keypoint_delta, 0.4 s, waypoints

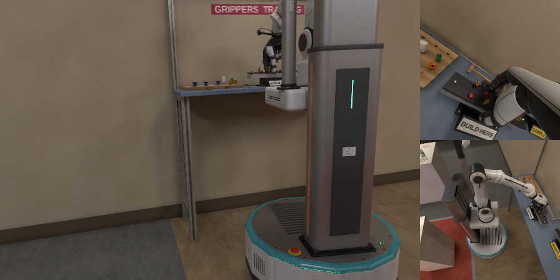R 353 -7 1793, 8 100 3, -13 -2 99, 77, tips 20 28 179, 30 125 178, 5 128 180, -14 53 84, -30 53 78. Base. Camera 934, -1 21 98, 100 5 0

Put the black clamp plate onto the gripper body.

R500464500500499500502502491t501504499i500500500m500497501r499499501l501500500 B500500500
